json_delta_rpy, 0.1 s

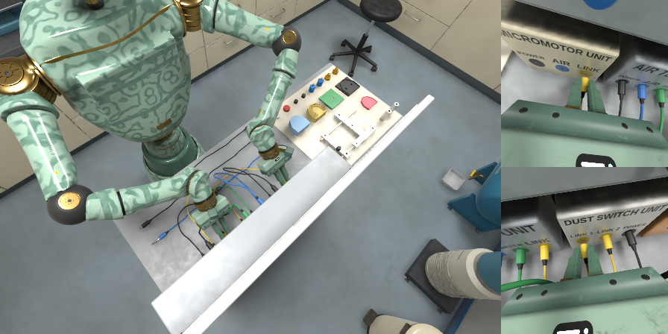R 589 -79 49, 72 -9 -68, 0 -99 14, 12. L 589 199 49, 72 0 -70, 1 -100 0, 12. Base. Camera 718 -128 855, -29 31 -91, 67 75 4

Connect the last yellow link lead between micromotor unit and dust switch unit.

{"right": {"position": {"x": 4.2, "y": 0.0, "z": 0.0}, "grip": 0.00}, "left": {"position": {"x": 4.2, "y": -0.1, "z": 0.0}, "grip": 0.00}}
